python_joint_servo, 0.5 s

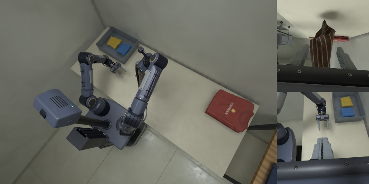R joints -28 18 -19 60 30 96 -73, 456 -75 608, 2 70 -71, 100 -3 0, 2. L joints 7 49 -25 95 57 79 27, 457 172 191, -2 -90 -44, 100 -2 1, 66. Torso joints 589. Base. Camera 151 -401 1341, 19 27 -94, 56 -82 -13
right.servo_j([-0.497, 0.313, -0.333, 1.041, 0.521, 1.681, -1.272])
right.gripper.move(0.002)
left.servo_j([0.128, 0.853, -0.441, 1.659, 0.993, 1.387, 0.474])
left.gripper.move(0.066)
torso.move(0.589)
base.move(0.000, 0.000, 0.000)

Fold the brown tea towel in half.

right.servo_j([-0.480, 0.328, -0.328, 1.021, 0.537, 1.704, -1.295])
right.gripper.move(0.001)
left.servo_j([0.135, 0.865, -0.431, 1.659, 1.013, 1.386, 0.480])
